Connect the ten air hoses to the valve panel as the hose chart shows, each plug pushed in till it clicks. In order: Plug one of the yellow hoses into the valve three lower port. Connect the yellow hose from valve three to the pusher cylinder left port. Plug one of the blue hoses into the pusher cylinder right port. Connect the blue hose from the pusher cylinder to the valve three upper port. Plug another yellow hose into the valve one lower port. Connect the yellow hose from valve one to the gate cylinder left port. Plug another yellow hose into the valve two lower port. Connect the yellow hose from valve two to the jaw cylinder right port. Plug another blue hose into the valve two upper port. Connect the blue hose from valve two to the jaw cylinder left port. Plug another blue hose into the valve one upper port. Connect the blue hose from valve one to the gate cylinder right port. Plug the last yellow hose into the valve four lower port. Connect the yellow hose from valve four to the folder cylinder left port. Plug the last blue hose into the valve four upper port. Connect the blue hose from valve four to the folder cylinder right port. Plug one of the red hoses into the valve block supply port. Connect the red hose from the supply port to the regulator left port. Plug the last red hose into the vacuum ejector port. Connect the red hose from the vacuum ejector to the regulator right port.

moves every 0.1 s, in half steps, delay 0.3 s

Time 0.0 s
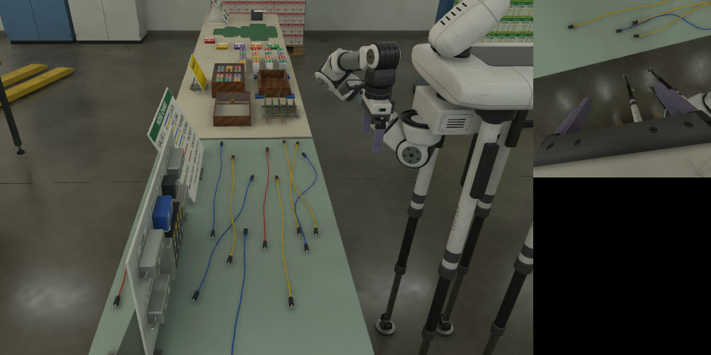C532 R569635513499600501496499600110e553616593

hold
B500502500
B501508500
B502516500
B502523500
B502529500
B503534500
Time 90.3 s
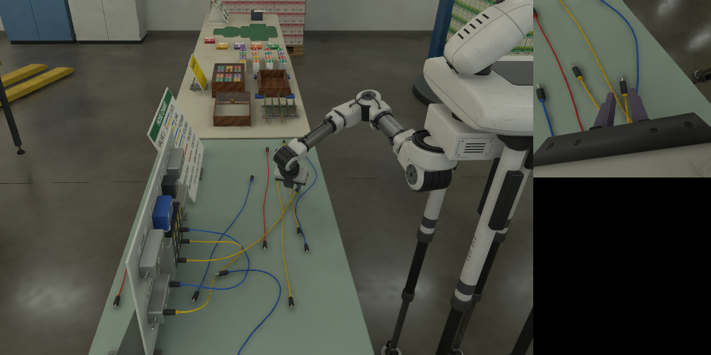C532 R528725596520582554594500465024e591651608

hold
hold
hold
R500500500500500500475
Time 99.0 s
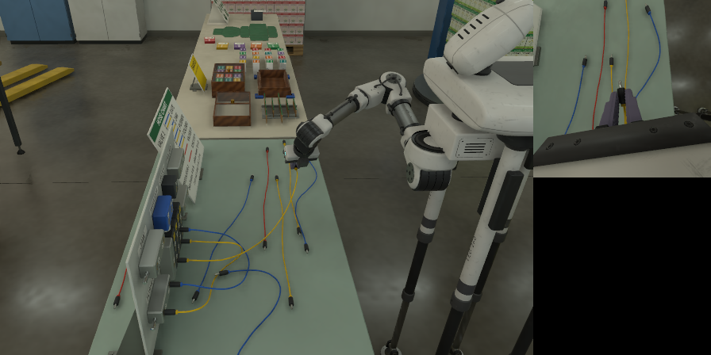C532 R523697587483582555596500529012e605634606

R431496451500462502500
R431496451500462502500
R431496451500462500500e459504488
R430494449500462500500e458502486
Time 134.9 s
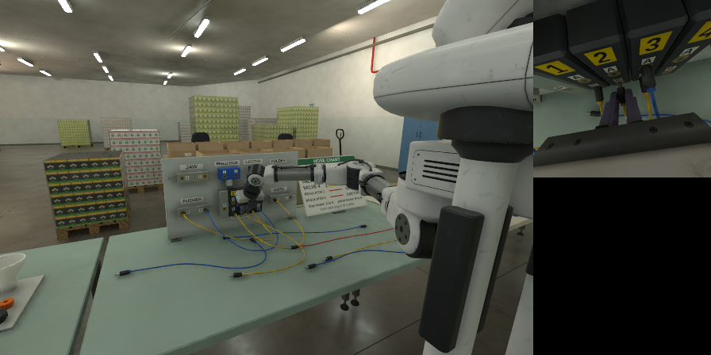C512 R478591514473581551589500547012e580540460

R488502524507498506500e498500500
R489502518507498506500
R489502520507500504500
hold
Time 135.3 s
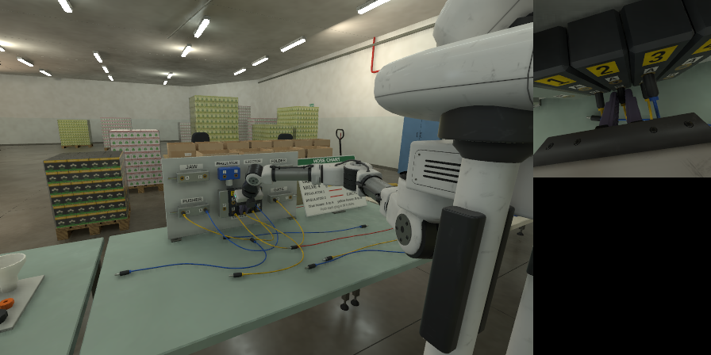C512 R477591516473581552589500546012e578541460

hold
R496500507503500503500
R500500498501500502500
R501500496
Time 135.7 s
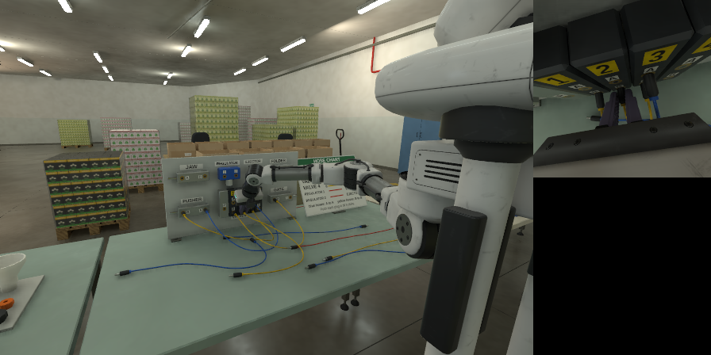C512 R477591516473581553589500546012e578540460

R501500496500500500500
hold
hold
R500500500500500500500
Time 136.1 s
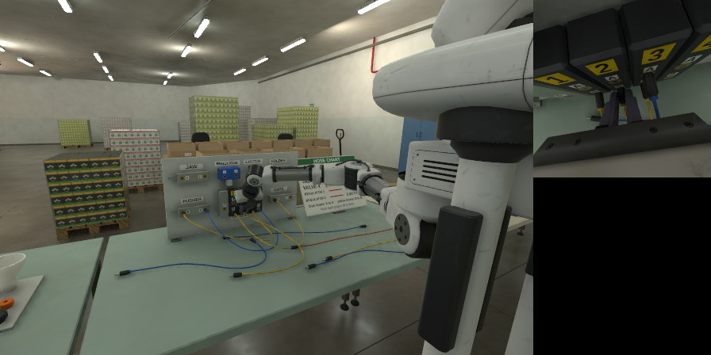C512 R477591516473580553589500546012e579540460

hold
hold
hold
R500500498500500500512
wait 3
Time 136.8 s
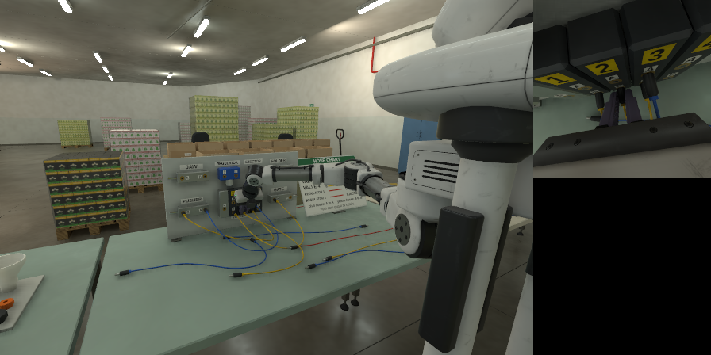C512 R477591516473580553589500546012e579540460

R503492495
R509474480498498500500
R516458461498492500500
R517454440500482500500e546472497
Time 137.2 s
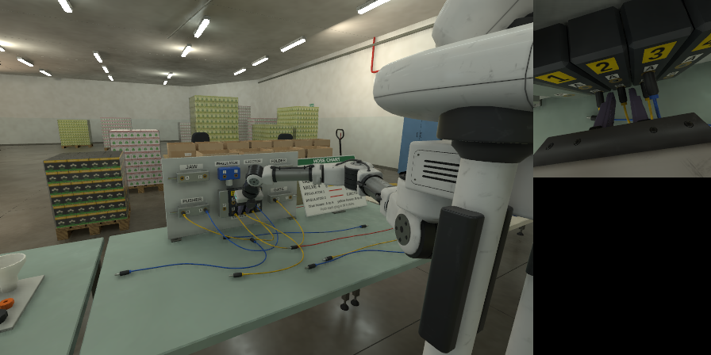C512 R477591516473580553589500546024e580540460

R517464426500472500500e557478496
R512482420500466500500e555488495
R508498419498464500500e549500496
R508506418498464500500e542506496
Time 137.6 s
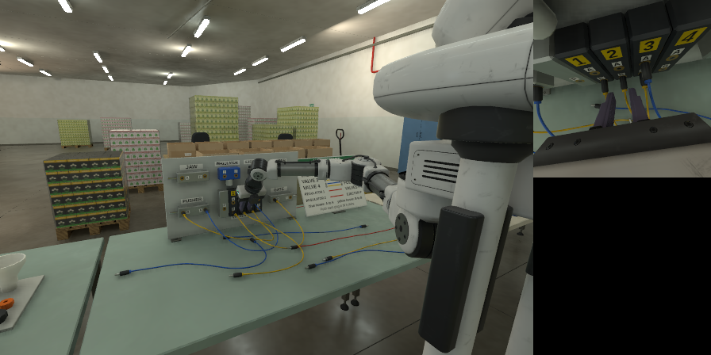C512 R480582505468581550584500554024e589535459

R508510418498462500500e542510496
R506510417498462501500e538508495
R507512415498464501500
R509514416500464500500
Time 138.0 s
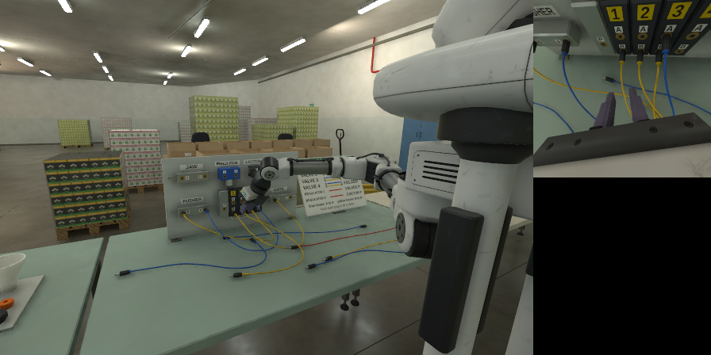C512 R482582487456581540567500574024e599536458

R508514418500462500500
R506512417498462500500e519512497
R509512416498464500500e517508496
R509514416500464500500e513512497
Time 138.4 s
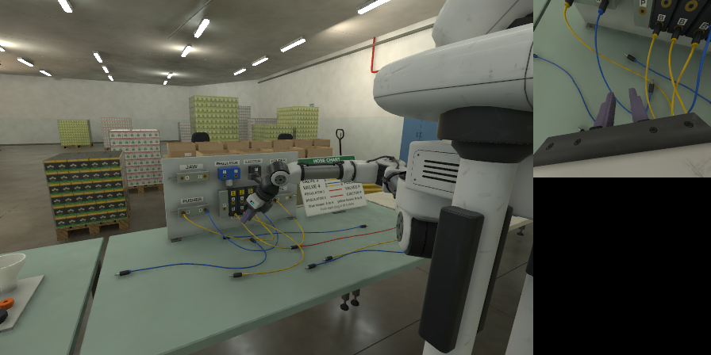C512 R484586467446581524540500591024e605539457

R508516418500464500500e511516499
R505524421498462500500e502522500
R502538426498462500500e498528501
R496556435500464500500
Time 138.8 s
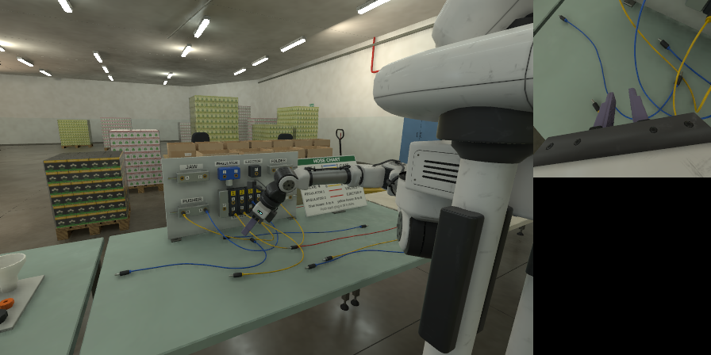C512 R485588451442581511517499598024e609541457

R490566448500468500500
R489562468500476500500
R491550485500484500500
R495526495
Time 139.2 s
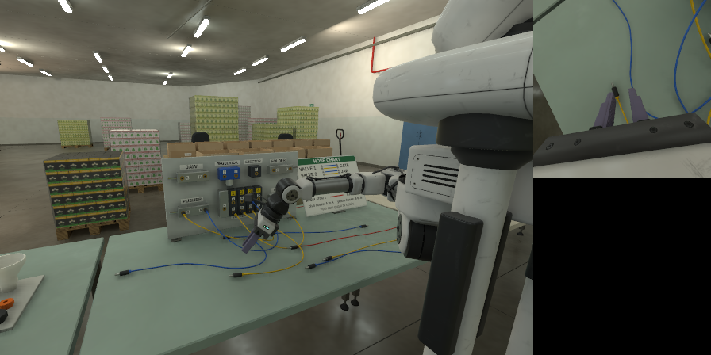C512 R485600435442581493487500599024e606549458

hold
hold
R494514499499500498500
R490528498499498498500
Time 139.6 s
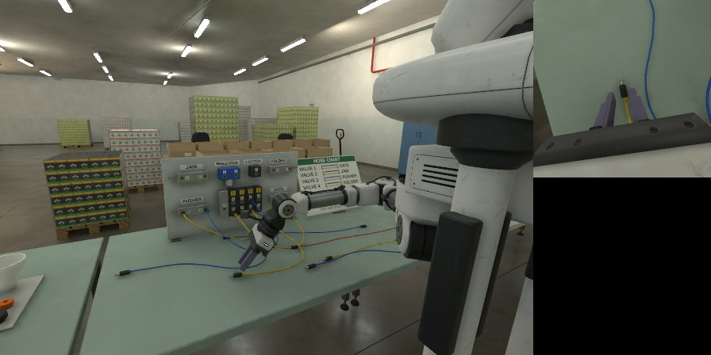C512 R484607433443581489480499598024e605554458

R490536498500498500500
R492532500
R496518499
R498506500
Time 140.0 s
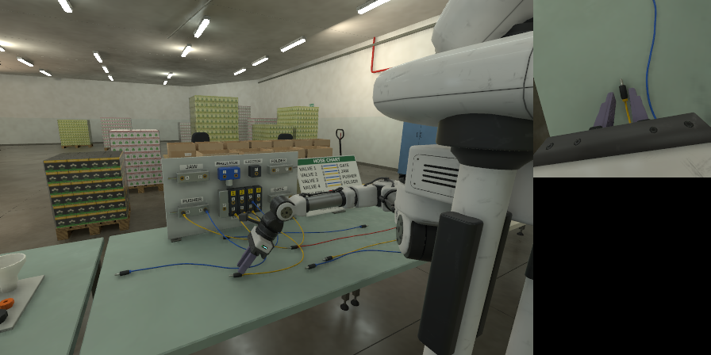C512 R482611433444582488479500598024e603557458

hold
hold
R498502500500500500475
R496500499
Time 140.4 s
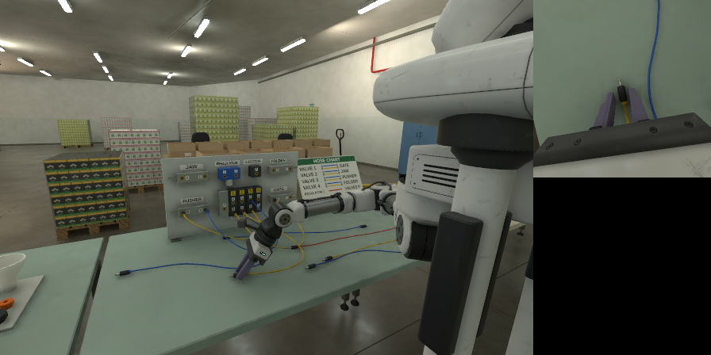C512 R481614433444582488479500598024e602558458

hold
hold
hold
R500500500
hold
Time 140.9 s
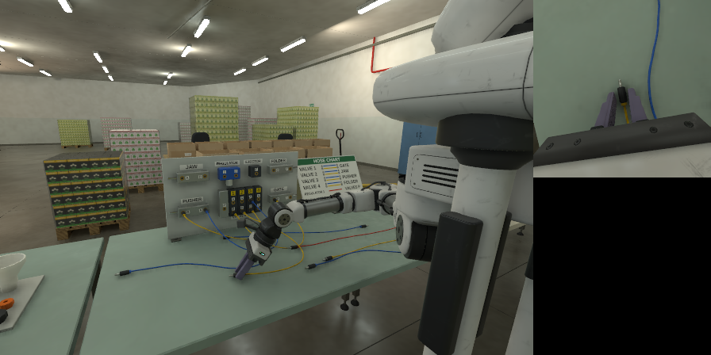C512 R481614432444582488479500598013e602558458

hold
R500476502500506500500
R500448502500514500500e501468502
R500422502500520498500
R497406503500526498500
R497400503500528500500e492434500
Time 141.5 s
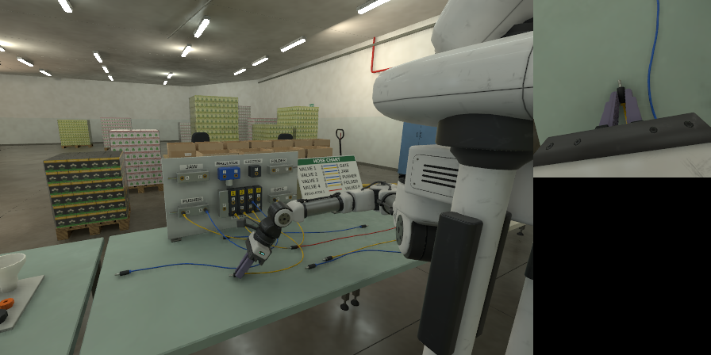C512 R481610433443582490482500598012e602555458

R497398503500528500500e494426499
R493400511500530500500e486432497
R486406521500532500500e479436495
R478420538500534500500e473442493
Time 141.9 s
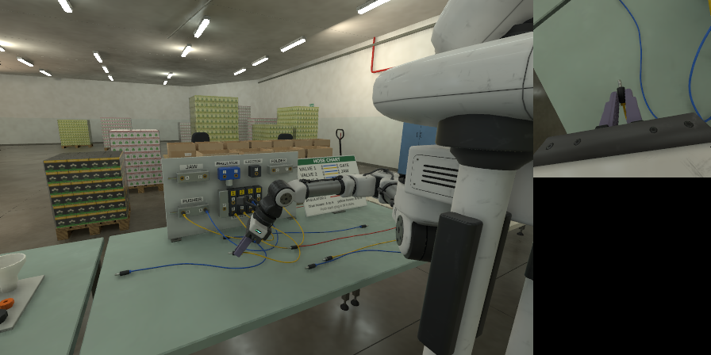C512 R481590433443582501502500600012e600541458

R471436550500534500500e465452493
R464450561502536500500e458458494
R459458566502536500500e454460493
R458462568502536500500e451466492
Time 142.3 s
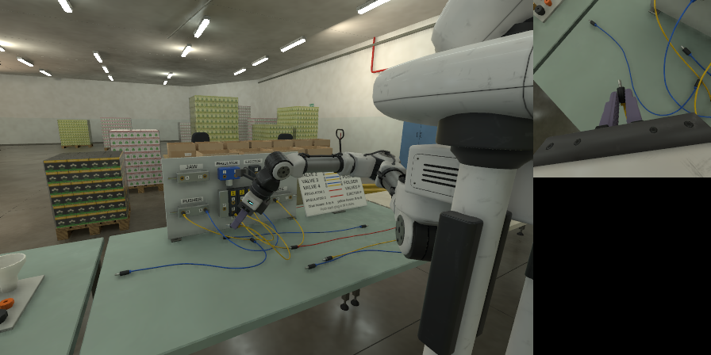C512 R477570438444582515526500597012e594529457

R458464568500536500500e449470491
R458464570500536500500e447474491
R458462570502536500500e437500497
R460462568502536499500e431506495
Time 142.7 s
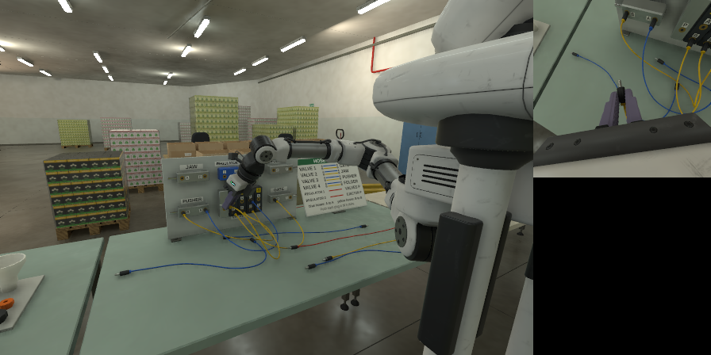C512 R468561453450582529551500586012e583521455

R460464568502536499500e433492487
R459464566502534500500
R457466565502534500500e424504483
R457482565502530499500e426514482
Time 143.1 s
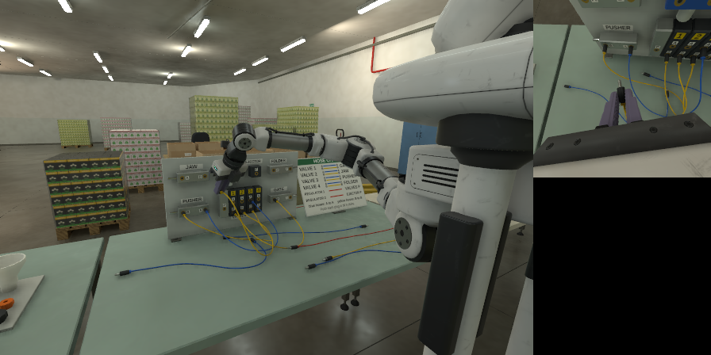C512 R458551470462582543575500566012e569520454

R457500564502524499500
R465508557502514500500
R471512548502504500500
R484510531
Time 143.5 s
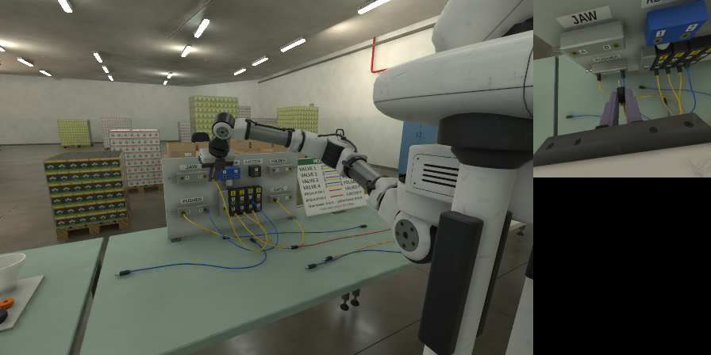C512 R449546484472582550588500548012e552521449

hold
hold
hold
hold
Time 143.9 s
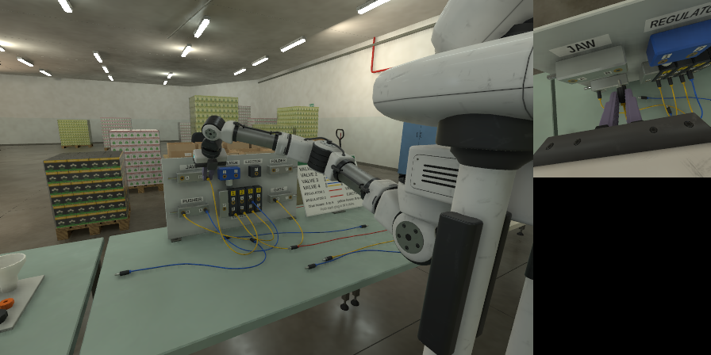C512 R445548490473581552589500546012e547523448

hold
R498500508
R494500515502498500500
R491500520
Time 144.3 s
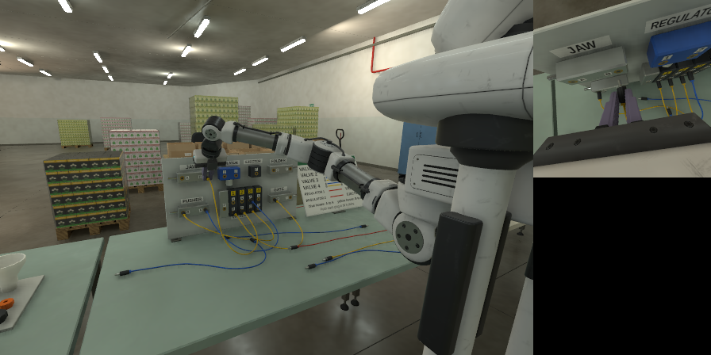C512 R445548490473581552589500546012e547523448

R489500520
R493500513
R497500505
hold
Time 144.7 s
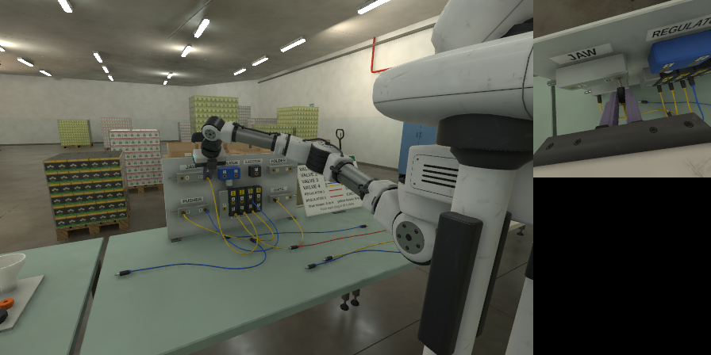C512 R444548495473581552588500547012e545524447

R498500501
hold
R494500509501502502500
R489502518
R486502521503502503500
R486502521505500503500
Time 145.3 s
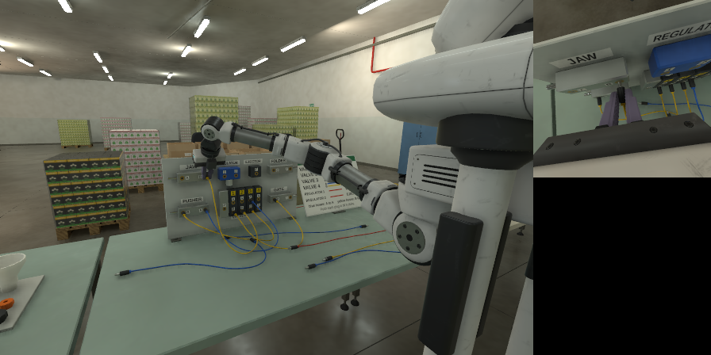C512 R443548495473581552589500546012e544524446

R486504523507500504500e497500497
R489502518507500504500e502496499
hold
R489502520507498506500
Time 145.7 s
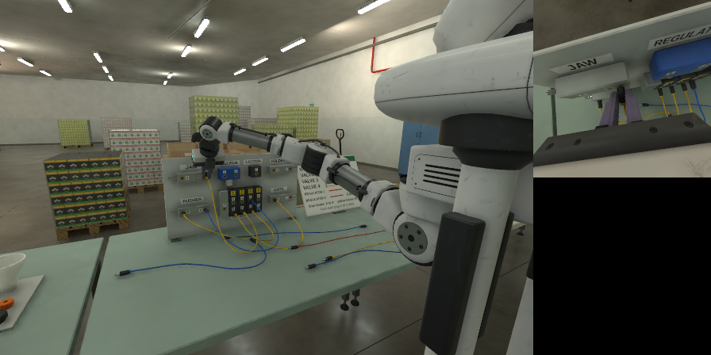C512 R442548497474581553589499545012e542525445

hold
hold
R494502507503500503500
R500502498500500502500
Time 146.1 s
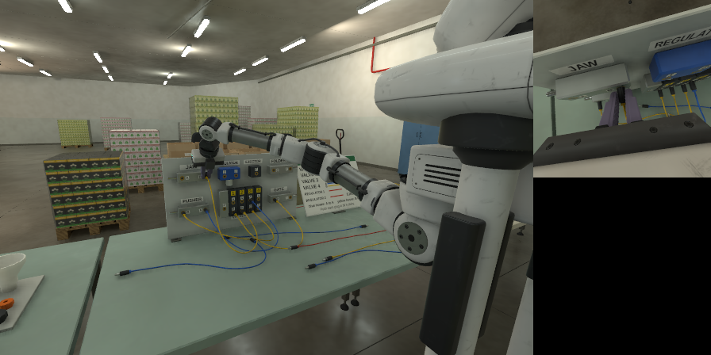C512 R442548497473580553589499545012e542524445

R501500496
R501500496
hold
hold
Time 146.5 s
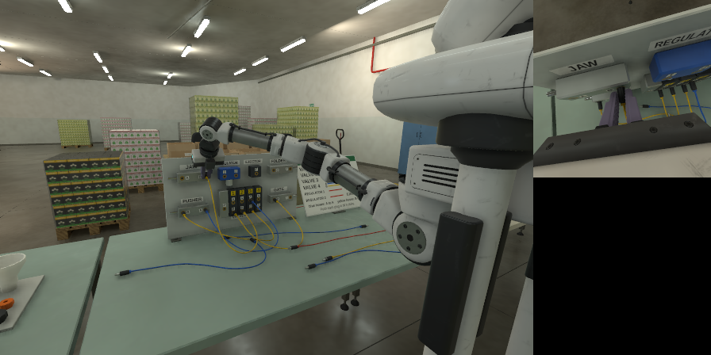C512 R442548497473580553589500545012e543524446

R500500500500500500500
hold
hold
hold
R500500498500500500515
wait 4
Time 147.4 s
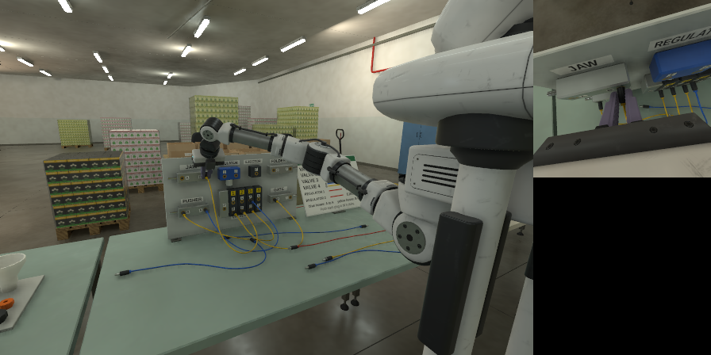C512 R442548497472580554589500545012e543524446

hold
R503492495
R510474478498500500500
R509460455
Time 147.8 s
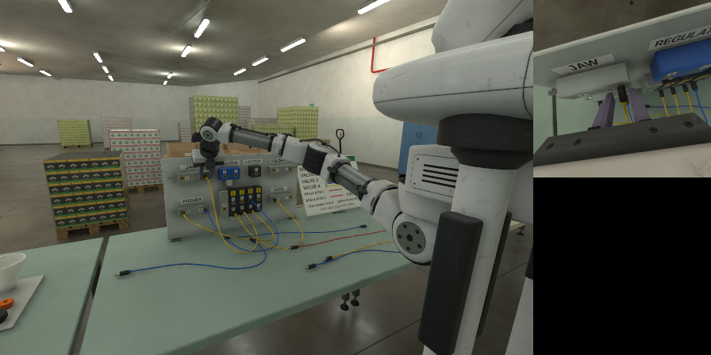C512 R442548497473580554589500545027e543524446

R498458427500496500500
R481476411500490500500e498478491
R462510412500478498500e489496493
R448538421499468498500e484518498
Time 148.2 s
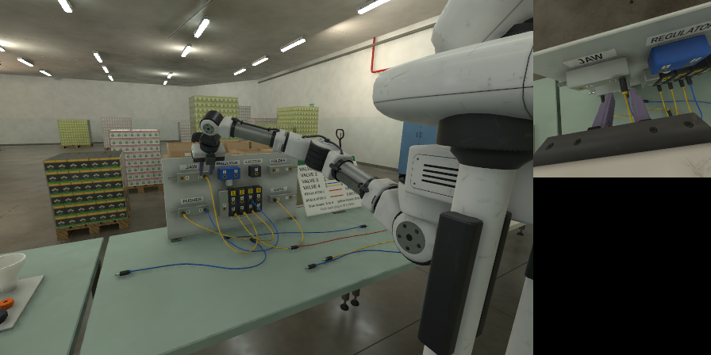C512 R443541487472580553589500547027e545520446

R443554432498464500500e481532501
R443556440498462501500e483538504
R444556443498462500500e482536500
R446556443498462500500
